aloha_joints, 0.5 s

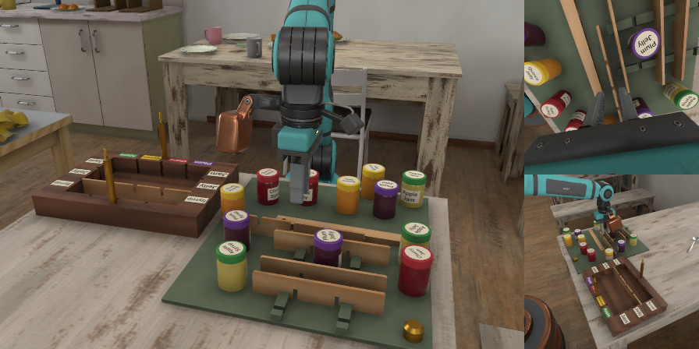R joints -18 10 98 0 72 101, 716 212 106, 0 0 -100, 99 12 0, 26. Camera 1388 472 467, -82 -40 -42, -44 90 -1
[-0.313, 0.178, 1.703, -0.003, 1.262, 1.759, 0.24]

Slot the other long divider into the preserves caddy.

[-0.315, 0.180, 1.718, -0.002, 1.238, 1.761, 0.24]
